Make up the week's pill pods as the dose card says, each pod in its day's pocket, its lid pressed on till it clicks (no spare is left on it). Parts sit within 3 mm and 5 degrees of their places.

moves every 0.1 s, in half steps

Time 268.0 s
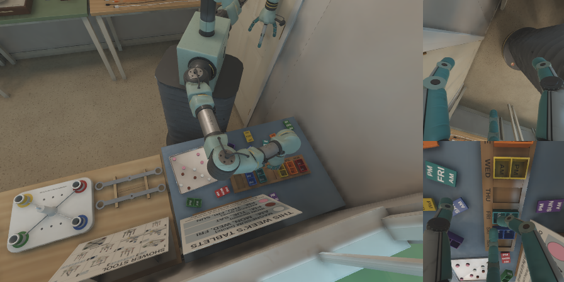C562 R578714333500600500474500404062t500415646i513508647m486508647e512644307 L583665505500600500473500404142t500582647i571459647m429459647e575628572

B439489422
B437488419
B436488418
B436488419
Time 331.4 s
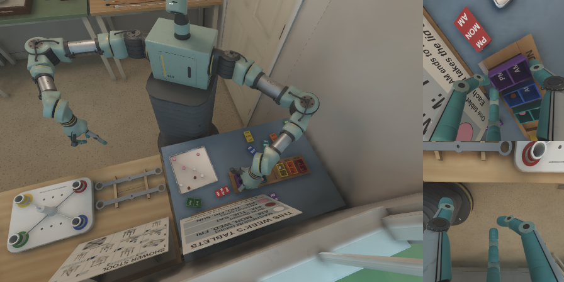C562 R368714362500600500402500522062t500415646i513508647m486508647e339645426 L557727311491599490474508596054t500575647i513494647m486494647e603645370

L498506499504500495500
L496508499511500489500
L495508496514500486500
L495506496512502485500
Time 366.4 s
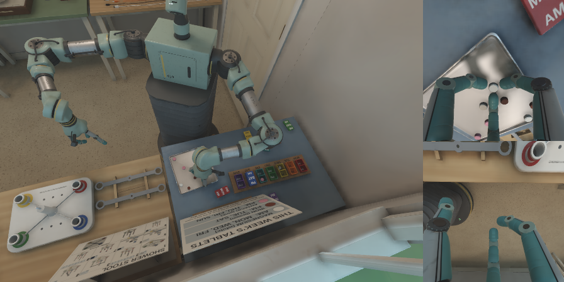C562 R368714362500600500402500522062t500415646i513508647m486508647e339646426 L506738326500600500524500403024t500520632i517490632m483490632e573667347

L502500501t500495500i496503500m504502500
hold
Lt500496500i496502500m504502500
Lt500497500i496502500m504502500
Lt500501500i500500501m504502500
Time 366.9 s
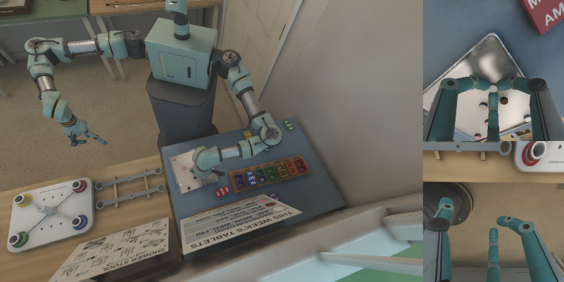C562 R368714362500600500402500522062t500415646i513508647m486508647e339646426 L506738326500600500524500403014t500515633i513493633m487492633e573667347

Lt500499499i497502498m503502498
Lt500496497i493504495m507504495
Lt500492495i489506492m510506492
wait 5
L502500501
hold
hold
L504490501
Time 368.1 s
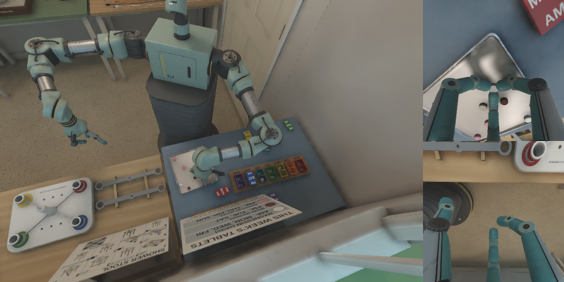C562 R368714362500600500402500522062t500415646i513508647m486508647e339646426 L507739326500600500524500403011t500514631i512493631m488493631e573667347

L506478502
L515454501
L529432503499502502500
L562430505500506500500
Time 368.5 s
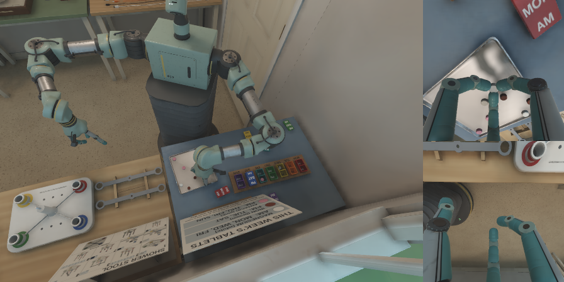C562 R368714362500600500402500522062t500415646i513508647m486508647e339646426 L508733326500600500524500403011t500514631i512493631m488493631e575664348

L599440505500510500500
L636462507500514500500
L662480508500516500500
L674492509500518500500
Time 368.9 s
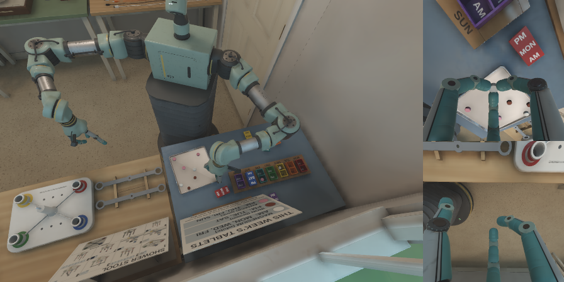C562 R368714362500600500402500522062t500415646i513508647m486508647e339646426 L527726327500600500517500402011t500514631i512493631m488493631e590658357

L680498511500518500500
L681498509500518500500
L681498509500518500500
L672498508501518498500
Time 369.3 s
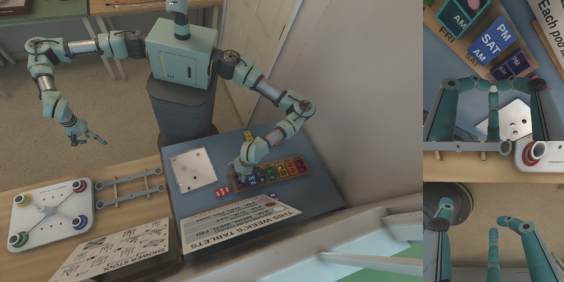C562 R368714362500600500402500522062t500415646i513508647m486508647e339646426 L555726328499600500508500400011t500514631i512493631m488493631e607655375

L659498509501516498500
L628500508501514498500
L594502506
L554502504498506499500
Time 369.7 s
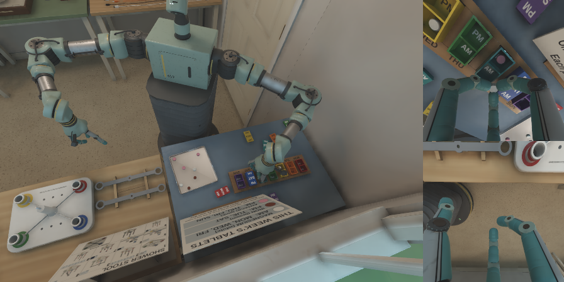C562 R368714362500600500402500522062t500415646i513508647m486508647e339646426 L577726329500600501500501400011t500514631i512493631m488493631e614653387

L527502502
hold
Li491506493
hold
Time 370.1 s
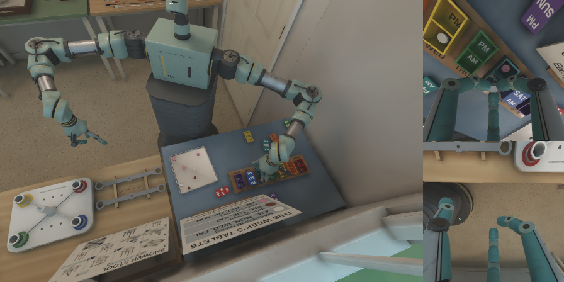C562 R368714362500600500402500522062t500415646i513508647m486508647e339646426 L581727329500600500498500400011t500514631i512493631m488493631e615653389

hold
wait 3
L497496503
hold
hold
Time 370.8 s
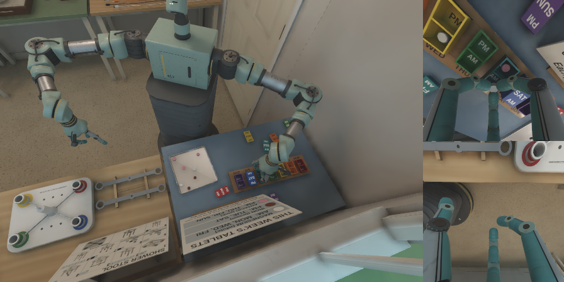C562 R368714362500600500402500522062t500415646i513508647m486508647e339646426 L581727329500600500498500400011t500514631i512494631m488493631e615653389

hold
L499500502
L501502503
L501508503
L501512503
